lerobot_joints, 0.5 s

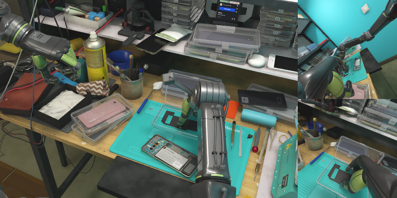R joints 49 43 -33 84 62 -69 24, 600 -262 27, -2 34 -94, 100 5 0, 17, tips 15 25 124, 15 69 126, 7 44 75, -10 40 66, -21 39 59. L joints 143 25 -142 110 -152 -25 -91, 421 -17 197, 5 -33 -94, -17 93 -33, 20, tips 17 -23 106, 17 -71 108, 6 -44 74, -10 -40 66, -21 -39 60. Torso joints 262. Camera -55 -448 642, 71 32 -63, 41 -91 0
{"right_j1.pos": 49.2, "right_j2.pos": 43.0, "right_j3.pos": -32.7, "right_j4.pos": 84.4, "right_j5.pos": 61.6, "right_j6.pos": -69.3, "right_j7.pos": 24.0, "right_grip.pos": 18, "right_thumb_x.pos": 15.3, "right_thumb_y.pos": 24.8, "right_thumb_z.pos": 124.4, "right_index_x.pos": 15.3, "right_index_y.pos": 69.4, "right_index_z.pos": 125.7, "right_middle_x.pos": 6.6, "right_middle_y.pos": 44.1, "right_middle_z.pos": 74.6, "right_ring_x.pos": -9.6, "right_ring_y.pos": 39.9, "right_ring_z.pos": 65.6, "right_little_x.pos": -21.4, "right_little_y.pos": 39.4, "right_little_z.pos": 59.3, "left_j1.pos": 142.6, "left_j2.pos": 24.6, "left_j3.pos": -141.9, "left_j4.pos": 110.1, "left_j5.pos": -152.2, "left_j6.pos": -24.9, "left_j7.pos": -90.5, "left_grip.pos": 21, "left_thumb_x.pos": 16.7, "left_thumb_y.pos": -22.7, "left_thumb_z.pos": 106.4, "left_index_x.pos": 16.8, "left_index_y.pos": -71.1, "left_index_z.pos": 108.0, "left_middle_x.pos": 6.4, "left_middle_y.pos": -43.6, "left_middle_z.pos": 74.4, "left_ring_x.pos": -10.0, "left_ring_y.pos": -40.3, "left_ring_z.pos": 65.7, "left_little_x.pos": -21.4, "left_little_y.pos": -39.0, "left_little_z.pos": 59.6, "t1.pos": 261.8}

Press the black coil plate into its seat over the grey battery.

{"right_j1.pos": 49.0, "right_j2.pos": 43.7, "right_j3.pos": -32.1, "right_j4.pos": 85.0, "right_j5.pos": 62.4, "right_j6.pos": -69.6, "right_j7.pos": 24.1, "right_grip.pos": 27, "right_thumb_x.pos": 15.3, "right_thumb_y.pos": 18.3, "right_thumb_z.pos": 124.4, "right_index_x.pos": 14.9, "right_index_y.pos": 75.5, "right_index_z.pos": 125.8, "right_middle_x.pos": 6.6, "right_middle_y.pos": 44.0, "right_middle_z.pos": 74.6, "right_ring_x.pos": -9.6, "right_ring_y.pos": 39.9, "right_ring_z.pos": 65.7, "right_little_x.pos": -21.1, "right_little_y.pos": 39.5, "right_little_z.pos": 59.1, "left_j1.pos": 142.6, "left_j2.pos": 24.6, "left_j3.pos": -141.9, "left_j4.pos": 110.1, "left_j5.pos": -152.2, "left_j6.pos": -24.9, "left_j7.pos": -90.5, "left_grip.pos": 21, "left_thumb_x.pos": 16.4, "left_thumb_y.pos": -22.7, "left_thumb_z.pos": 106.5, "left_index_x.pos": 16.8, "left_index_y.pos": -71.2, "left_index_z.pos": 108.0, "left_middle_x.pos": 6.4, "left_middle_y.pos": -43.6, "left_middle_z.pos": 74.5, "left_ring_x.pos": -10.1, "left_ring_y.pos": -40.3, "left_ring_z.pos": 65.7, "left_little_x.pos": -20.7, "left_little_y.pos": -39.2, "left_little_z.pos": 59.3, "t1.pos": 261.8}
